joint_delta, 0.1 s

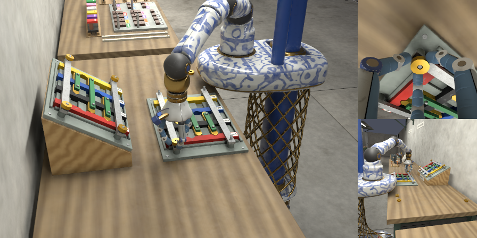R joints -63 65 -15 50 15 66 131, 405 527 56, 0 0 -100, 16 -99 0, 29, tips 0 -19 145, 19 12 147, -21 13 147. Torso joints 586. Base. Camera 597 1616 784, -15 -85 -51, -98 18 0

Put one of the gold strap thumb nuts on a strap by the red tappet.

R500500501501500499498512t500493501i505503500m494502500 B500500500
